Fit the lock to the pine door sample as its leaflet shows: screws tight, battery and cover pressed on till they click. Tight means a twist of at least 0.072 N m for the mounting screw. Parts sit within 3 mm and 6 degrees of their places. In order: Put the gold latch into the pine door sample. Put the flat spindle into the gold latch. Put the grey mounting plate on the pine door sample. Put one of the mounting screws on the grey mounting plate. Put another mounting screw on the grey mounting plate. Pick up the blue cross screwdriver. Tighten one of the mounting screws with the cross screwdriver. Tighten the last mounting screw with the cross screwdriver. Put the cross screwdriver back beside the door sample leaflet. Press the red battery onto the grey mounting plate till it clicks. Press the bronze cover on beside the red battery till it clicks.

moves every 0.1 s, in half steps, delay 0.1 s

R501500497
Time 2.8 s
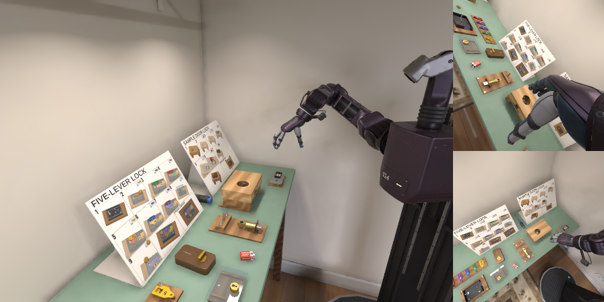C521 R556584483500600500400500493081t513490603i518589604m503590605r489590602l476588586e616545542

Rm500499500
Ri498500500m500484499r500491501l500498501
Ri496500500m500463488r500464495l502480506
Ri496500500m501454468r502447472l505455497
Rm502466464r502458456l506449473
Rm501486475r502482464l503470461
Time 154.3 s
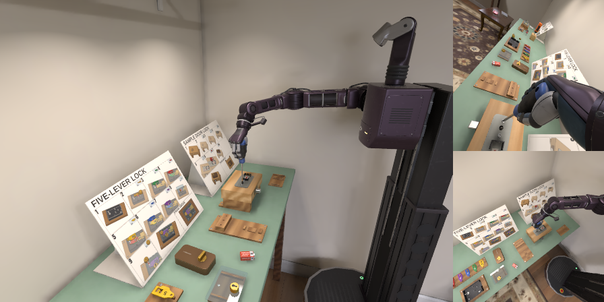C521 R511600498509599494434501425020t512520605i521553605m504553605r492536547l482535543e577551554

R503506501502574499500
R506506499500588500500
R504506500500594500500e497482499
R504506498502594499500
R504506498501604497500
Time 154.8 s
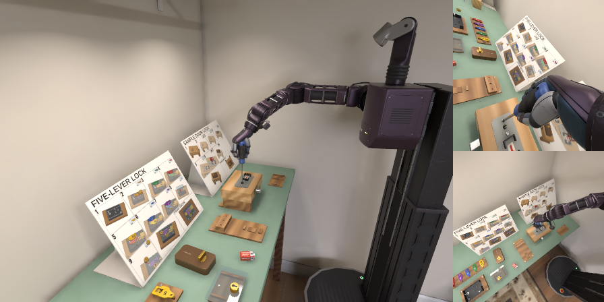C521 R511601498502599489400501491020t512520604i521553605m504553605r492536547l482535543e578545555

R506504498502614499500e473486433
R507504495502624499500e471454403
R507506495502626499500e474436374
R505498496502588499500e486444397
R503490497502530499500
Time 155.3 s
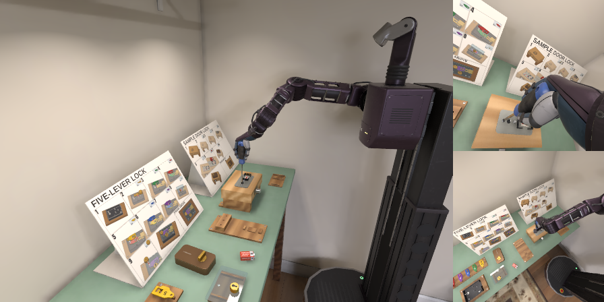C521 R511601498493599492436502577020t512520604i521554605m504553605r492536547l482535543e572535532

R500488500500464500500e508470523
R501490502499412498500
R503494501499386498500t500516496i498490497m501491496e523504599
R502498499500378500500
R499498498498386501500
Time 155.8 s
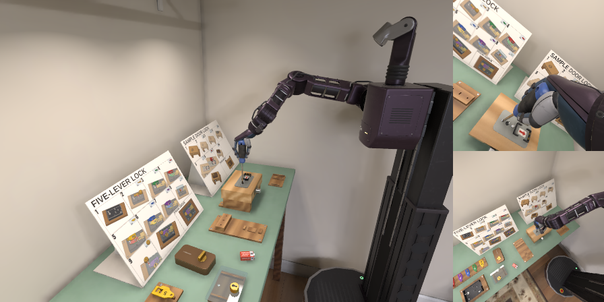C521 R511599498501599490401502516020t512520605i520553605m506553605r492536547l482535543e576533548

R498496496498404501500
R498498496498414501500
R498498496498418501500
R498498496498418501500
R500498496498418501500
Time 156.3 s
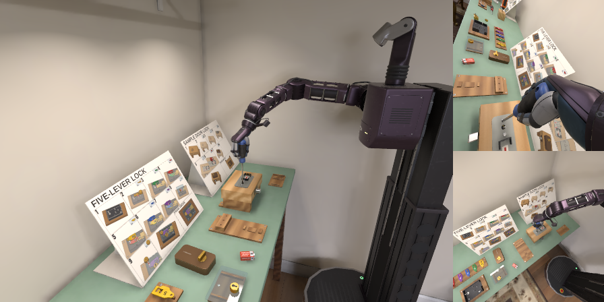C521 R511599498508599493419502441021t512520605i520553605m506553605r492536547l482535543e578543555

R502502495498440501500e494578481
R503512497499482503500
R503516501501528502500
R503510501503562501500
R503510501502582499500
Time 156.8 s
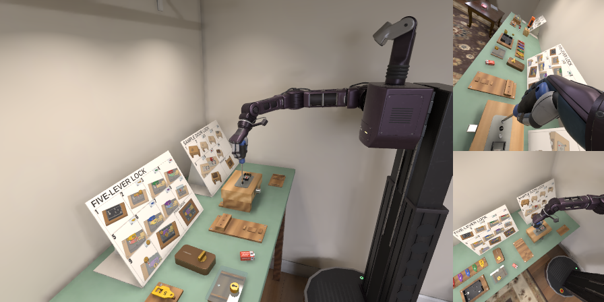C521 R511600498507599493422501438020t512520605i520553605m506552605r492536547l482535543e578550556

R503510501502592499500
R504510500502600499500
R504510500502608499500
R506510498502616499500
R505510496502624499500
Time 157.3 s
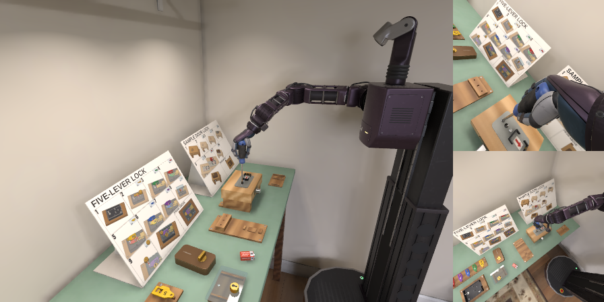C521 R511600498499599489403502523020t512520604i520553605m506553605r492536547l482535543e576545551

R505510496502626499500
R505506496502604499500e478424383
R504498498503548501500
R500492500502484499500e504462500
R497494503501426497500
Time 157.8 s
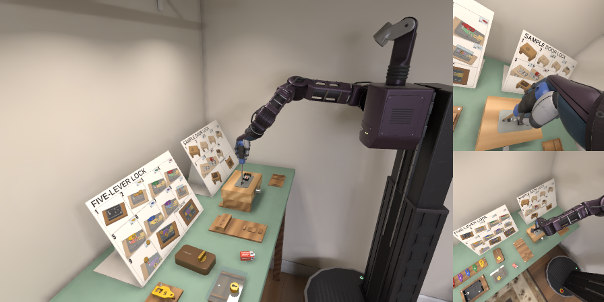C521 R511600498493599492432502574021t511520604i520553605m506553605r492536547l482535543e572535534

R500494504500392500500
R503496501498378501500e525496589
R502496499498380501500
R498496496498398501500
R498498496498412501500
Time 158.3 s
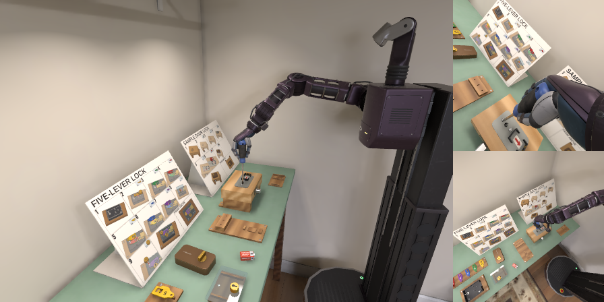C521 R511599498504599490401503485021t511520604i520553605m506553605r492536547l482535543e577535553

R498498496499418503500
R498498496499418503500
R500496496499416503500
R502500495500428500500e493574479
R503510497500468500500
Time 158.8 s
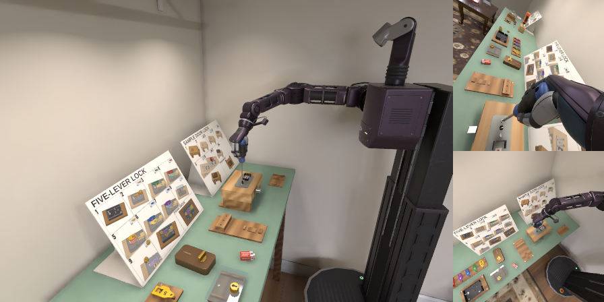C521 R511599498509599494435501424021t511520604i520553605m506553605r492536547l482535543e577549553

R502516499500514500500
R503510501503554501500
R503510501503576501500t501517496m499493497
R503510501500586500500
R504510500500590500500
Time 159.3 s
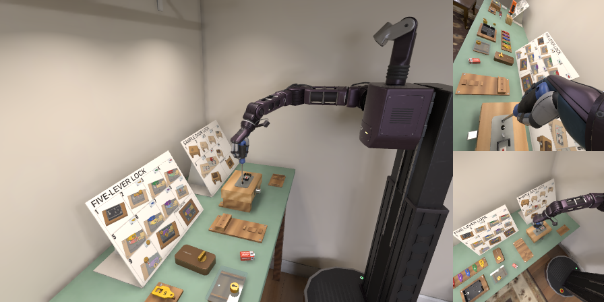C521 R511600498506599491409501460020t512520604i520553605m505553605r492536547l482535543e578545556

R504510500502592499500
R504510498502602499500
R504510498502614499500e473496433
R505510496502622499500e472468405
R507512495504626498500e473448372
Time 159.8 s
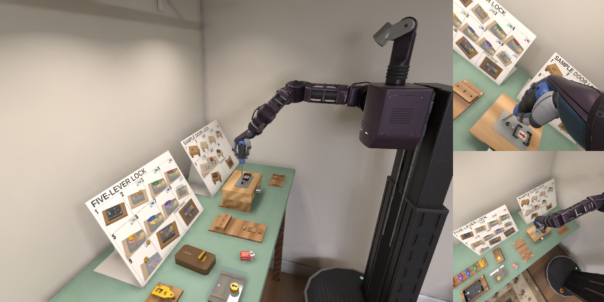C521 R511600498496599489414503551020t512520604i520553605m505553605r492536547l482535543e574540544

R505504496504588500500e487446394
R501496497503528501500i498489496m500492497
R499494503500464500500e508474523
R498494505499414498500
R502494504500386500500e520506598
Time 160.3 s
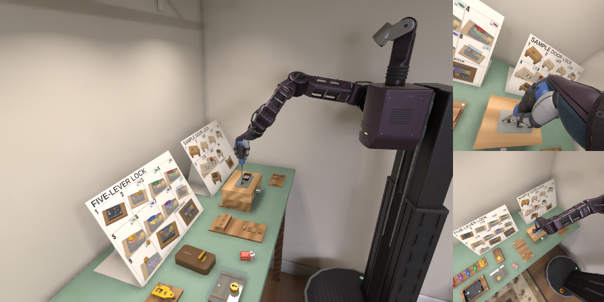C521 R511600498496599490418503557020t512520605i520553605m505553605r492536547l482535543e573531537

R502494499500374500500
R499498498499384503500
R497498497499402503500e516518547
R498496496498416501500
R500496496498418501500
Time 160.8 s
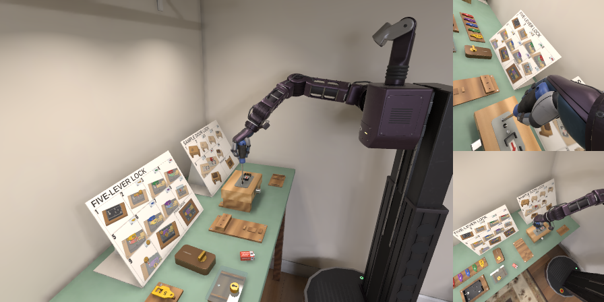C521 R511599498506599491406503467020t512520605i520553605m505553605r492536547l482535543e578536554

R500496496498418501500
R498498496499418503500
R500500496499434503500e494574481
R503500497498464501500
R504500498
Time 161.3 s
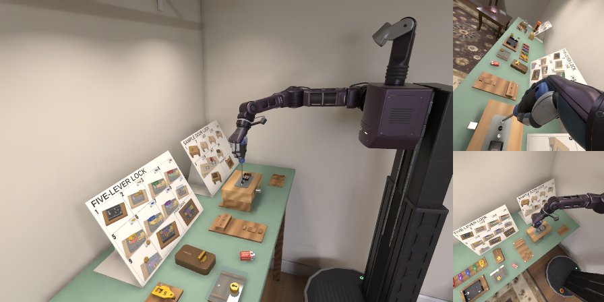C521 R511599498510599494440501420020t512520605i520553605m505553605r492536547l482535543e577552552

hold
hold
R501506497503512501500
R502514499503526501500
R501510502503550501500
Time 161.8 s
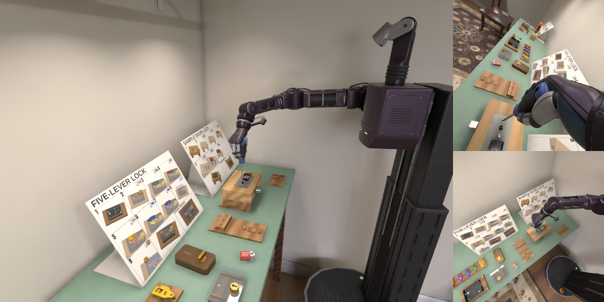C521 R511600498509599494434501425020t512520605i520553605m506553605r492536547l482535543e577551554

R503510501502572499500
R503510501500586500500
R504510500500592500500e498482501
R504510500502594499500e494492485
R504510498502602499500e484496463
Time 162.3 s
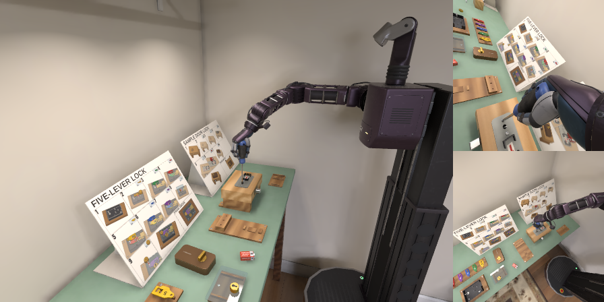C521 R511600498503599490401501489020t512520605i520553605m506553605r492536547l482535543e578544555

R504510498502614499500e473486433
R505510496501624497500e469464402
R507510495501626497500e471442373
R505504496504592498500e486446391
R504496498504536500500
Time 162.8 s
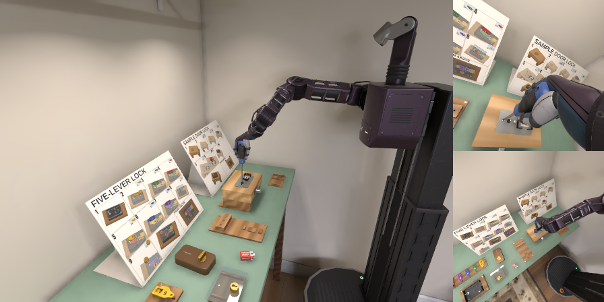C521 R511600498493599492436502577020t512521604i520554605m506553605r492536547l482535543e572534532

R500492500502472499500e507474517
R499494503499418498500e514484568
R499496503499386498500
R500498500498376501500
R499496498498384501500
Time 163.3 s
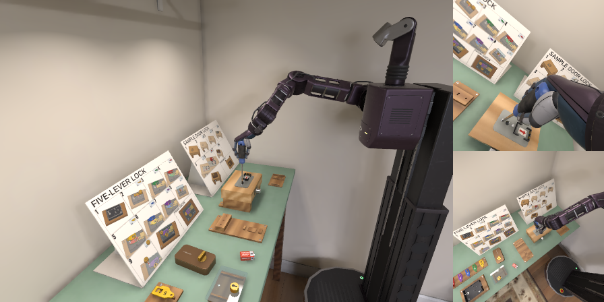C521 R511600498501599490402502518020t512520605i520553605m506553605r492536547l482535543e576532547

R498496496498402501500
R498496496499412503500
R500498496498418501500
R500496496498418501500
R498498496498418501500
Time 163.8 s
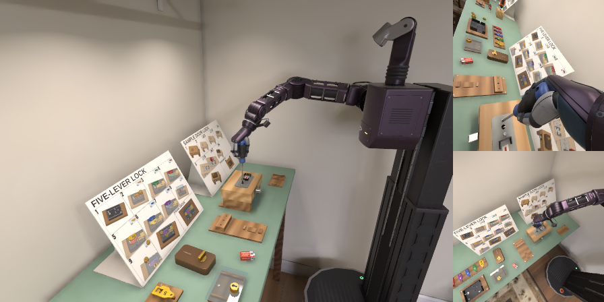C521 R511599498508599493419502442020t512520605i520553605m506553605r492536547l482535543e578542555

R500500496498432501500e490576478
R502500495498460501500
hold
hold
hold
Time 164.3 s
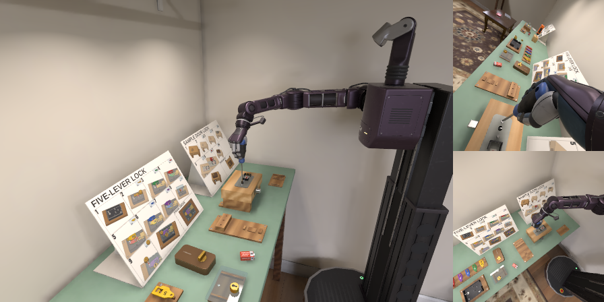C521 R511599498509599494441501419020t512520605i520553605m506553605r492536547l482535543e577552552

R502508499503504501500
R502514499503508501500
R502512499500518500500
R502506499500530500500
R502506499502544499500
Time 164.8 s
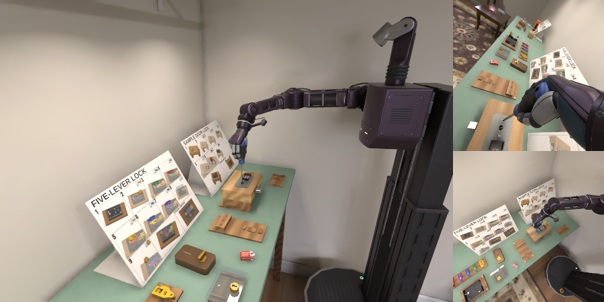C521 R511601498508599494431501428020t512520605i520553605m506553605r492536547l482535543e577551554

R502506499502554499500
R504506498502558499500
R504506500500560500500
R504506500500562500500
R504506500501562497500
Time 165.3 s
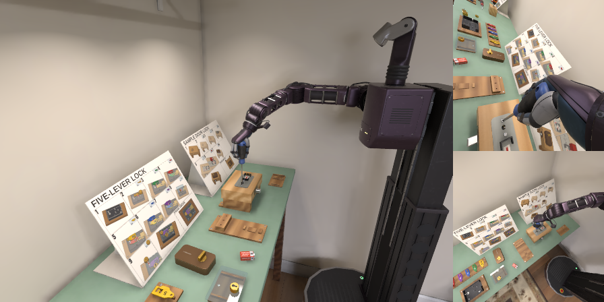C521 R511601498504599491404501471020t512520605i520553605m506553605r492536547l482535543e578544556

R504506498501560497500
R504506498502560499500
R506504498502562499500
R506504498502562499500e487494464
R505504496500560500500
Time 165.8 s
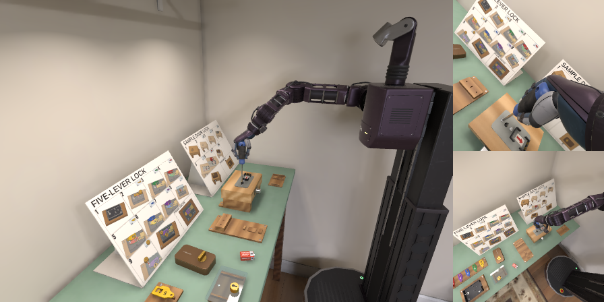C521 R511601499499599490403501524020t512520605i520553605m506553605r492536547l482535543e576542550

R505506496502562499500e485488450
R505506496501562497500e485472441
R505504496501562497500e486464432
R503506497501562497500e491464428
R505504496502558499500e492472427
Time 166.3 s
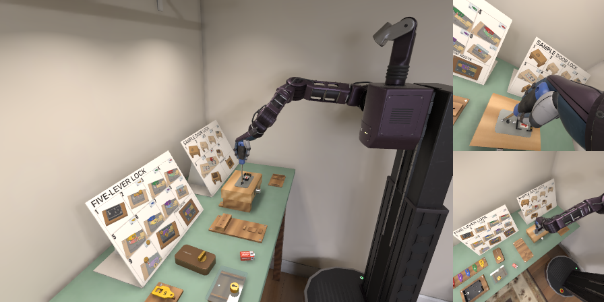C521 R511601499494599492430502571020t511520605i520553605m506553605r492536547l482535543e572535535

R505504496500536500500
hold
R502504499499504498500
hold
hold
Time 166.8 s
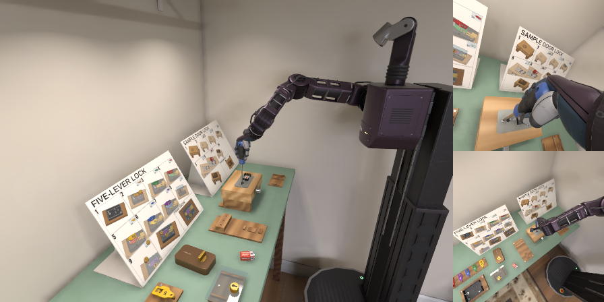C521 R511601499492599493442502582020t511520604i520553605m506553605r492536547l482535543e572534530

R503496497502490499500e501490502
R503490497500472500500
R499488498499434498500
R499492498499398498500
R500496500499380498500
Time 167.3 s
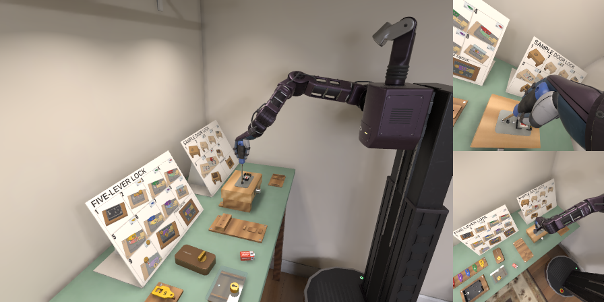C521 R511600498497600491413502549020t511520605i520553605m506553605r492536547l482535543e574531540

R500498500498380501500
R499498498498392501500
R498498496498408501500
R498496496498416501500
R498498496498420501500
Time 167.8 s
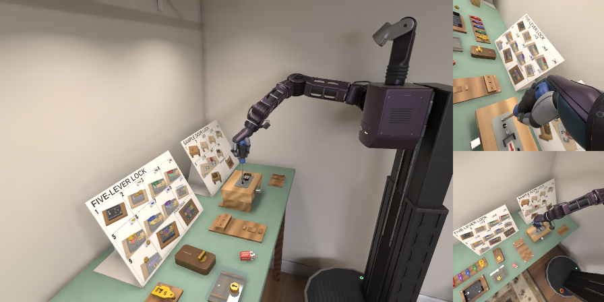C521 R511599498506600492408502461020t511520605i520553605m506553605r492536547l482535543e578537554

R498498496498420501500t502516495
R500498496498420501500
R502500495499444503500e495566483
hold
R504500498500494500500
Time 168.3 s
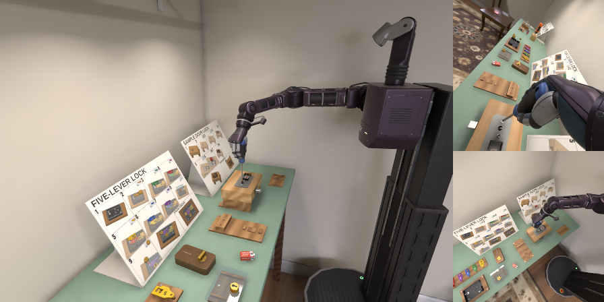C521 R511600498509599495440501420021t512520604i520553605m506553605r492536547l482535543e577552552

hold
hold
R501508497501504502500
R501514497501510502500
R502512499500520500500
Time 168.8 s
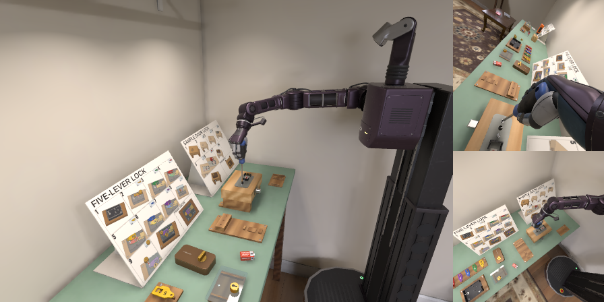C521 R511601498508600494438501421020t512520604i520553605m505552605r492536547l482535543e577552553

R504506498502530499500
R502504499502542499500
R503504501502554499500
R504504500500560500500
R504506500500562500500
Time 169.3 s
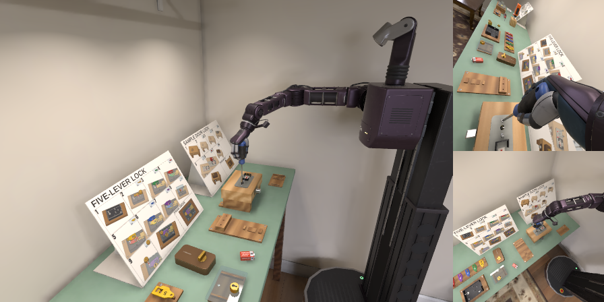C521 R511601498505600492413501451020t511520604i520553605m506553605r492536547l482535543e578547557

R504506500499562498500
R502506499501562497500
R502506499502562499500
R504504498502560499500
R504504498502546499500e490494476
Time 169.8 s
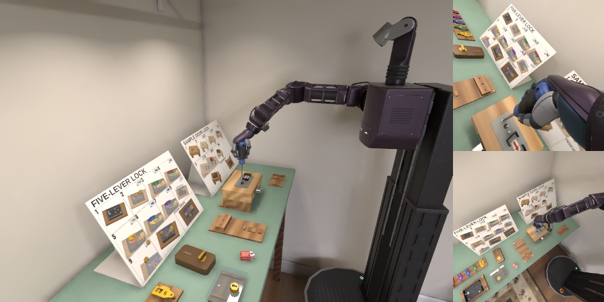C521 R511601498501599490400501502020t510520604i520553605m506553605r492536547l482535543e577543554

R499500498500488500500t505516497m499491496
hold
hold
hold
hold
